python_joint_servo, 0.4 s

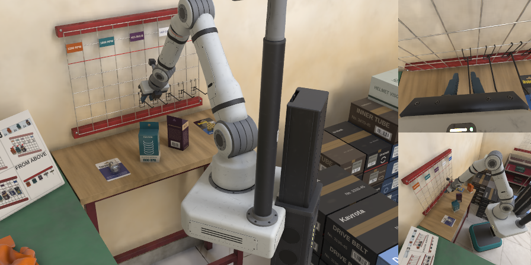R joints 36 30 114 -38 -6 -141, 571 -360 190, 56 -33 -76, -58 -81 -7, 28. Torso joints 579. Camera -337 1201 1018, 35 -80 -48, -92 -39 -1
arm.servo_j([0.637, 0.522, 1.993, -0.655, -0.104, -2.453])
arm.gripper.move(0.028)
torso.move(0.579)

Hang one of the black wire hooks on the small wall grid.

arm.servo_j([0.659, 0.550, 1.964, -0.660, -0.123, -2.458])
